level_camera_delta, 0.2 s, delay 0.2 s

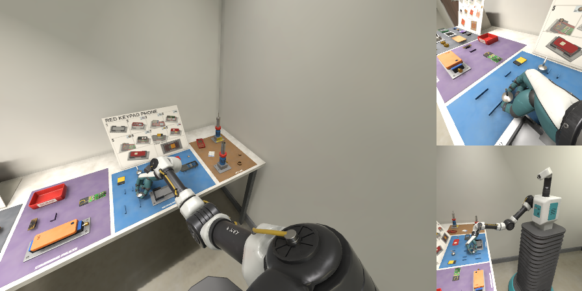R -359 617 431, -34 78 -52, -83 1 56, 12, tips 15 27 124, 15 64 125, 6 43 70, -10 40 62, -21 39 57. Base. Head -43 35. Camera 638, 2 59 80, 100 -3 0

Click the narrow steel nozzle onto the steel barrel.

R562451526500539500488t501519494i503481494m500500496r500500496l500500497 B500500500
